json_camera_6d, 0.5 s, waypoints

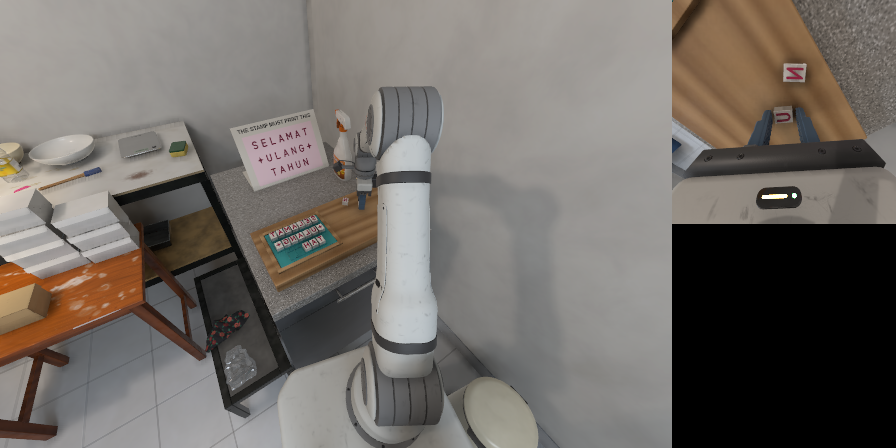R 92 -78 882, 0 69 72, 2 -72 69, 34. Base. Head -17 46. Camera 637, 0 -69 -72
{"arm": {"position": [0.092, -0.078, 0.882], "rotation": [-1.000, -0.013, 0.016, 0.020, -0.719, 0.695], "gripper": 0.034}, "base": [0.000, 0.000, 0.000], "head": [-0.299, 0.802]}

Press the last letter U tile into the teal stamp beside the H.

{"arm": {"position": [0.092, -0.082, 0.878], "rotation": [-1.000, -0.013, 0.016, 0.020, -0.720, 0.694], "gripper": 0.000}, "base": [0.000, 0.000, 0.000], "head": [-0.299, 0.802]}
